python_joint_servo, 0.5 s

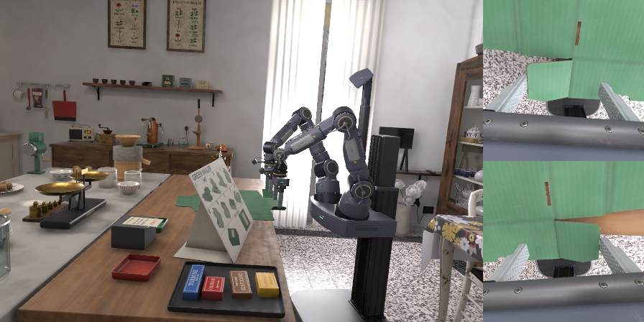R joints -10 26 9 108 -25 54 39, 416 -116 48, 0 6 -100, -7 -100 -6, 100. L joints -14 27 1 105 -21 55 24, 433 133 49, 0 -5 -100, -6 -100 5, 101. Torso joints 460. Base. Camera 866 1660 463, -16 -98 -15, -99 15 6
right.servo_j([-0.172, 0.450, 0.164, 1.893, -0.439, 0.944, 0.679])
right.gripper.move(0.100)
left.servo_j([-0.246, 0.463, 0.009, 1.837, -0.367, 0.952, 0.421])
left.gripper.move(0.101)
torso.move(0.460)
base.move(0.000, 0.000, 0.000)

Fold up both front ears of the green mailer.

right.servo_j([-0.123, 0.481, 0.135, 1.943, -0.462, 0.841, 0.645])
left.servo_j([-0.190, 0.498, -0.010, 1.875, -0.376, 0.858, 0.374])
left.gripper.move(0.100)
